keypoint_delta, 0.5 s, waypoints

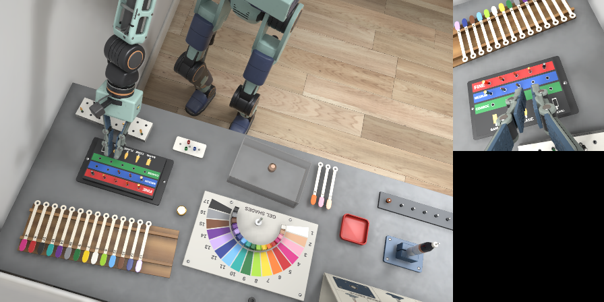R -172 1063 415, -15 87 -47, -96 -1 29, 13. Base. Camera 1161, 11 92 37, 99 -11 0

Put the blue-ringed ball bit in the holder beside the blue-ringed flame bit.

R459520651484501502487501511 B500500500
